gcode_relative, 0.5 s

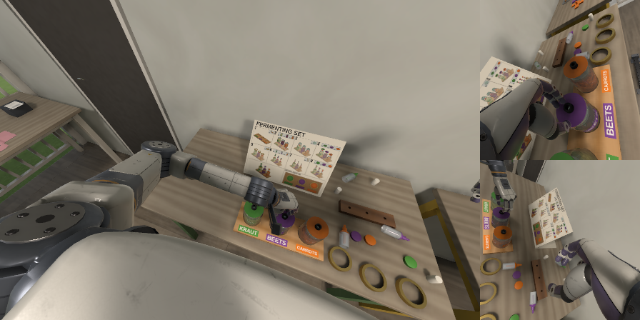R 441 -460 427, 0 0 -100, 64 77 0, 44, tips 15 17 124, 24 76 125, 6 77 125, -10 40 66, -21 39 60. L 377 -52 163, 0 -2 -100, -56 83 -2, 33, tips 15 -23 125, 24 -71 125, 6 -71 125, -10 -41 62, -22 -40 57. Base. Head 20 52. Camera 121 25 768, 57 21 -79, 35 -94 0

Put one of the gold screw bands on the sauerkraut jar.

T1 G91 G1 X0.0 Y0.0 Z0.0 A0.0 B0.0 C0.0 S44.6
T2 G91 G1 X18.1 Y99.4 Z37.9 A0.3 B-0.1 C10.3 S33.0
T2 M100 (ring) 0.0 -0.1 2.0
T2 M100 (little) -0.3 0.0 1.5
